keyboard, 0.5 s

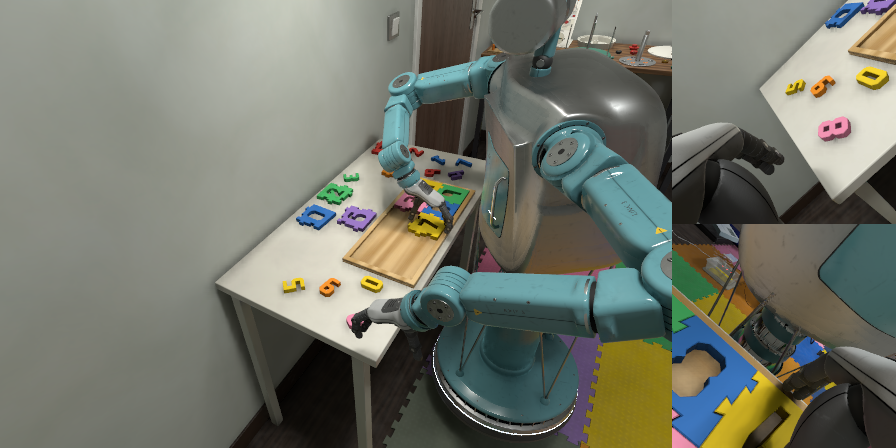R 220 739 954, 2 100 1, 83 -1 -55, 96, tips 15 -9 124, 21 103 125, 4 104 125. L 56 662 490, 0 100 -1, 84 0 -54, 96, tips 15 12 123, 21 -106 124, 4 -106 125. Base. Camera 766, -4 61 79, 100 7 0

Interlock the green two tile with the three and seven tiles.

R> a10 r9 w8 middle 0 -1 0
